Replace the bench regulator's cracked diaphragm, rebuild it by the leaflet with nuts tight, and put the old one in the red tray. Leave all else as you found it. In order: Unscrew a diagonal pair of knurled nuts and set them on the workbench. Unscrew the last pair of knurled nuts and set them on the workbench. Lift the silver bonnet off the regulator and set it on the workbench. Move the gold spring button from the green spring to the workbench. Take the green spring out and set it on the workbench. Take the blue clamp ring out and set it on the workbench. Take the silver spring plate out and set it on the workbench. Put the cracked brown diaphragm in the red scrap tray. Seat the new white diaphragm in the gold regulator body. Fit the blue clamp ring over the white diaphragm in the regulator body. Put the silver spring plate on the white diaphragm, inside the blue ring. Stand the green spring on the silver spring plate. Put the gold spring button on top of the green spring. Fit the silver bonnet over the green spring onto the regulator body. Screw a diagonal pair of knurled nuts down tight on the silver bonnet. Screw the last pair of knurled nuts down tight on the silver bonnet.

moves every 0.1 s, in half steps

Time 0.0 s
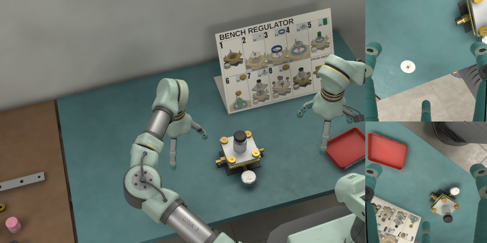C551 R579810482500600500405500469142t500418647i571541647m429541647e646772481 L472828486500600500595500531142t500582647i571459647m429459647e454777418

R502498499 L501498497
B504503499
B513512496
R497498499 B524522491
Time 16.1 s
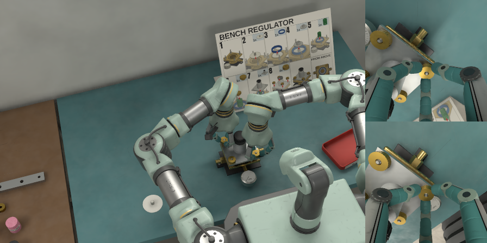C551 R532857495500600500545500411019t500482644i515509645m485508645e602791501 L508857510500600500400500505019t500518645i515493645m485491645e455808464

Lt500492496i485505492m513510492
Rt500508497 Lt500491496i484506492m514510492
hold
R499496498500506500500t500506498i490493495m512495495 L499496498500506500500t500494497i488504494m511508494
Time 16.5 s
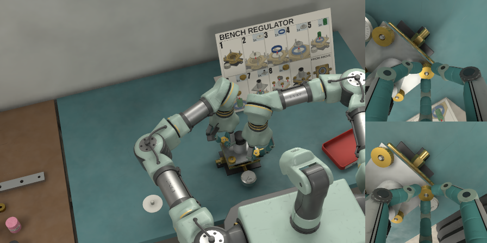C551 R532857495500600500550500413019t500482644i515509645m485508645e602791501 L508857510500600500400500501018t500518645i515493645m485491645e455808464

R499496498500536500500t500502499i496498498m504498498 L499496498500534500500t500498499i496501498m504503498
R499496498500572500500t500499500i501500500m499500500 L499496498500570500500t500501500i501500500m499500500
R501498497500608500500m499500500 L499498498500606500500t500502500i502499500m499499500
R502498499500632500500t500501499i498499499m501498499 L501498497500632500500t500499500i499501500m501500500
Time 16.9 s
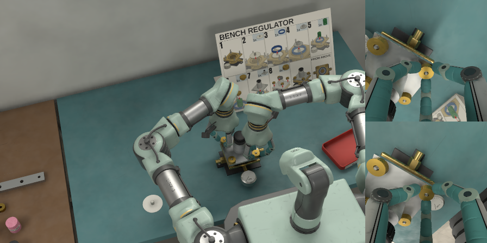C551 R532857496500600500522500402022t500481645i518509646m484509645e602793501 L507857510500600500405500530022t500520645i516492645m483490646e454805464

R501498497500644500500m502498499 L501498497500644500500e498470501
R501498497500636500500t500497502i501501501m499501501 L501498497500634500500t500500502i502498501m498499501
R501498497500560500500t500502500i495498498m505498498 L501496497500558500500t500499500i495502498m504503498
R501498497500470500500t500508497i488494494m511494494 L501498497500468500500t500494497i489506494m510507495
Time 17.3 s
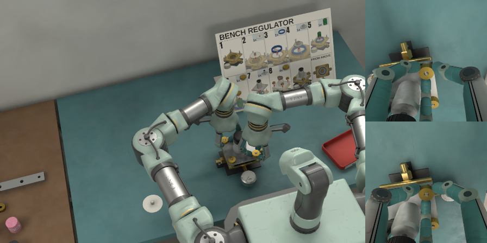C551 R532857495500600500455500411023t500480646i518509646m484509645e602798502 L507857510500600500446500584023t500520646i517491646m483490646e454801464

R501498497502396499500t500511495i484491492m515491492 L501498497500396500500t500491495i486508493m514508493
R502496499502362499500t500506498i490495496m509495496 L501496497500364500500t500494497i490505495m510506495
R499496498500350500500t500505498m509496496 L501496497500352500500i490503496e511542502
R499496498500364500500t500504498i493496496m508497496 L499496498500364500500t500496498i492503496m507505496
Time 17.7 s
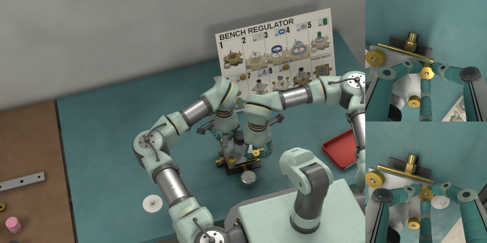C551 R532857495500600500516500401019t500482645i515509645m484508645e602793501 L507857510500600500407500536019t500518645i515493645m485490645e454805464

R499498498500440500500t500502499i498498499m503499499 L499496498500440500500t500498499i497501499m503502499
R499498498500532500500t500499500i501500500m499500500 L499496498500530500500t500501500i501500500m499500500
R501498497500604500500t500498500m499500500 L499496498500604500500t500502500i501499500m498499500
R501498497500638500500t500501500i499499500m501499500e504544502 L501498497500638500500t500499500i499500500m501500500
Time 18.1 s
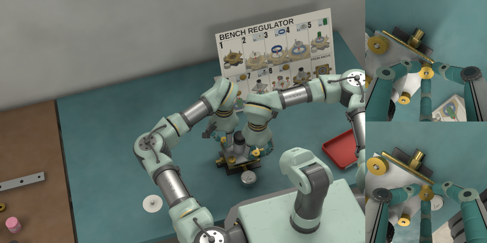C551 R532857495500600500524500403023t500481645i518510646m483509645e602792501 L507857510500600500404500528022t500520645i517492646m483490646e455806464

R502498499500648500500i498499499 L501498497500648500500t500499500
R502498499500636500500t500500502i499500501m498502501 L501498497500636500500t500500502i502498501m498499501
R501498497500560500500t500502499i495498498m504499498 L501496497500558500500t500499500i495502498m503503498
R501498497500470500500t500507497i488495495m511494495 L501498497500470500500t500493497i489506495m510507495
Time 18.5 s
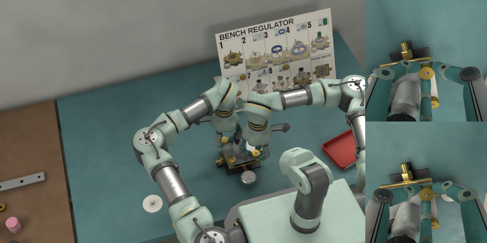C551 R532857496500600500455500411022t500482646i518509646m483509646e602798502 L507857510500600500446500584023t500520646i517491646m483490646e454800464

R501498497500396500500t500511494i483491490m516491491 L501498497502396499500t500488494i483509491m516510491e507530503
R499498498500362500500t500506497i490495495m510495495 L501498497502362499500t500491496i488506494m512507494
R499496498501350502500 L501496497502352499500i487505493
R499496498501364502500t500504498i493496496m509497496 L499496498500364500500t500494497i490504495m509506495
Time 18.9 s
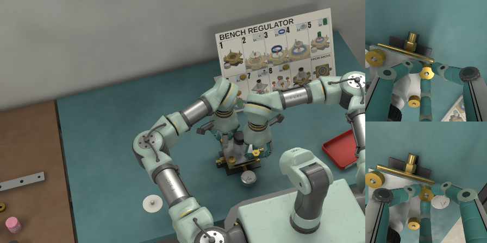C551 R532857495500600500515500401019t500483645i516509645m484508645e602793501 L507857510500600500407500536019t500518645i515493645m485490645e454805464

R499496498501440502500t500502499i497498499m503499499 L499496498500440500500t500498499i496501498m503502498
R499496498500532500500t500499500i501500500m499500500 L499496498500530500500t500501500i501500500m499500500e504500502
R501496497500604500500t500498500i501501500m498501500 L501496497500604500500t500502500i502499500m498499500
R501498497500638500500t500501500i499500500m500499500 L501498497500638500500t500500499i500501500m500501500
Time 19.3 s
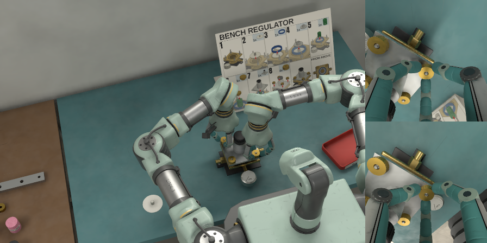C551 R532857495500600500532500405022t500482645i518509646m483509645e602792501 L507857510500600500402500520022t500519645i516492645m484490645e454806464

R501498497500648500500t500501500 L501498497500648500500t500499500i499501500m501500500
R501498497500636500500t500497502i502502501m501501501 L501498497500636500500t500500501i501497501m498499501
R501498497500560500500t500502500i495498498m504499499 L499496498500560500500t500498500i495501498m504503498
R501498497500470500500t500508497i488494494m511495495 L501496497500470500500t500493497i488505495m511507495
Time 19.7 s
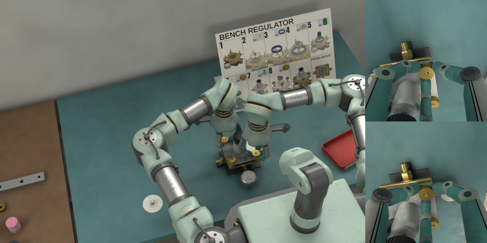C551 R532857495500600500455500411023t500480646i518510646m484509646e602798502 L507857510500600500446500584023t500520646i516491646m483490646e454801464

R501498497502396499500t500513494i482490491m516491491 L501498497500396500500t500488494i484509491m516509491
R500498500502362499500t500507497i489493495m510495495 L502498499500362500500t500491496i488506494m512507494
R500496500500350500500i491493495 L502496499500350500500m511508494
R500496500500364500500t500506497i493494496m508496496 L502496499500364500500t500494497i490504495m508507495e510540500
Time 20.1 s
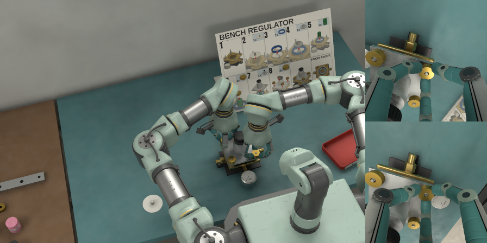C551 R532857495500600500516500401019t500482645i515510645m485508645e602793501 L507857510500600500407500536019t500518645i515493645m485490645e454805464

R500498500500440500500t500502499i497498499m503498499 L499496498501440502500t500498499i496501499m503502499
R500498500500532500500t500499500i500500499m499500500e496516501 L499496498501532502500t500501500i501500500m499500500
R499498498500604500500t500498500i501501500m498501500 L499496498501604502500t500502500i501499500m498499500
R501498497500638500500t500499500i500500499m500499500 L499498498500638500500t500499500i499501500m501500500
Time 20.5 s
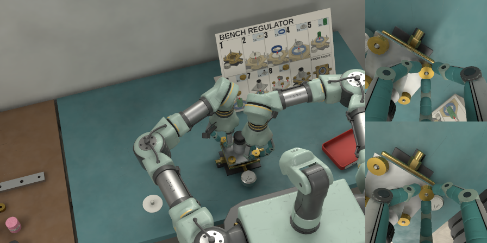C551 R532857495500600500524500403022t500481645i516511645m483510646e602792501 L507857510499600500404499529022t500520645i516492646m483490645e455806464

R501498497500648500500 L501498497500648500500
R501498497500636500500t500498501i502500501m499501501 L501498497500636500500t500500501i501498501m498499501
R501498497500560500500t500503499i495496498m505498498 L501496497500558500500t500499500i494502498m503503499
R501498497500470500500t500508497i489493495m511494495 L501496497500468500500t500493497i488506494m510507495
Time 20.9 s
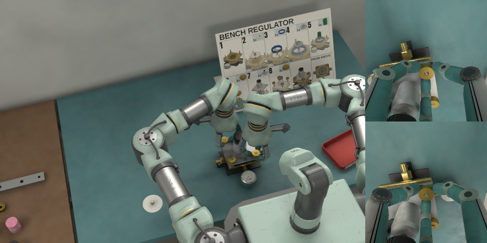C551 R532857495500600500455500411023t500480646i517510646m484509646e602798502 L507857510500600501446499584023t500520646i516491646m483490646e454800464

R502498499500396500500t500513494i484490491m516491491 L501498497500396500500t500490495i486508492m513508493
R502498499500362500500t500511495 L502498499500362500500t500493497i490505495m509506495e507542500
R502496499500350500500 L502496499502352499500
R502496499500364500500t500508497i490492495m511494495 L502496499502364499500t500496498i492503496m507505496
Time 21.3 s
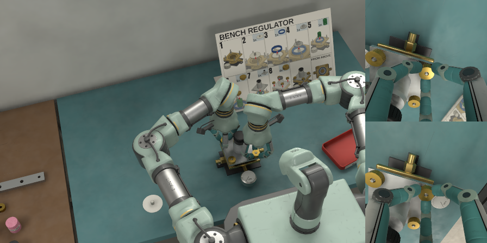C551 R532857495500600500516500401018t500483645i514510645m485508645e602793501 L507857510500600500407500536019t500518645i515493645m485490645e454805464

R500496500501442502500t500503499i497497498m504498498 L499496498500442500500t500498499i497501499m502502499
R500496500501532502500t500499500i501500500m499500500 L499498498500532500500t500501500i501500500m499500500
R500498500501604502500t500498500i502501500m498501500 L499496498500604500500t500502500i501499500m498499500
R502498499500636500500t500500499i499500500m500499500 L501498497500636500500t500500499i500500499m501500500
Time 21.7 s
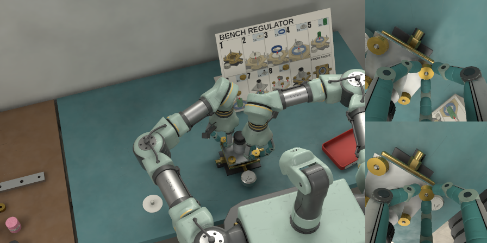C551 R532857496500600500523500403022t500481645i517511645m483510646e602792501 L507857510500600500404500529022t500520645i517492646m483490646e454805464

R501498497500648500500t500501500 L501496497500648500500t500499500m501500500
R501498497500636500500t500500502i503500502m500500501 L501498497500636500500t500500502i501498501m498500501
R499498496500560500500t500501500i496497498m505498498 L501496497500558500500t500499500i495502498m503503498
R501498497500470500500t500507496i489493494m511494494 L501498497500468500500t500494497i488506495m510507495e503514501
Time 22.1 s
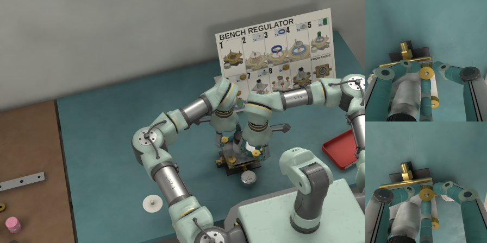C551 R532857496500600500455500411022t500481646i517510646m484510646e602797502 L507857510500600500446500584023t500520646i517491646m483490646e454800464

R501498497499396498500t500509495i487492492m513492492 L501498497500396500500t500491495i486508493m513508493
R502498499502362499500t500506497i492494496m509494495 L502498499500362500500t500494497i490505495m509506495
R502496499502352499500m509495496 L502496499500352500500i490503495m509506495
R502496499500364500500t500505498i494495497m508496497 L500496500500364500500t500495498i492503496m507505496
